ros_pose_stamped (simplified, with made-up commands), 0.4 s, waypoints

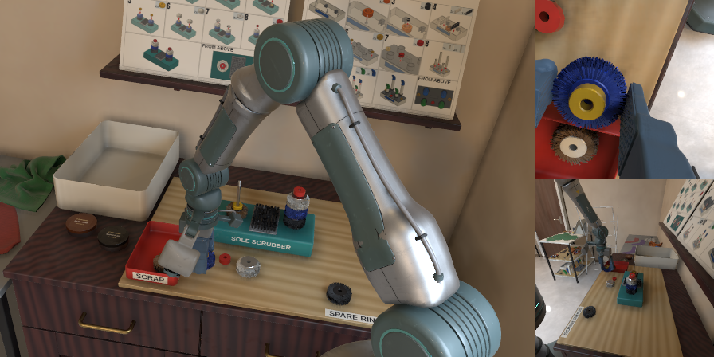R 431 347 69, 1 0 -100, -99 11 -1, 56. Camera -409 270 855, 84 -5 -54, 1 -99 11
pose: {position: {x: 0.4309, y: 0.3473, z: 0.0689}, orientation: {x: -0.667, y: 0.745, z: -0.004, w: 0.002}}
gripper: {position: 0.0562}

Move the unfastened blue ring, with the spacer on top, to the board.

pose: {position: {x: 0.4258, y: 0.3495, z: 0.0275}, orientation: {x: -0.667, y: 0.745, z: -0.002, w: 0.002}}
gripper: {position: 0.0464}
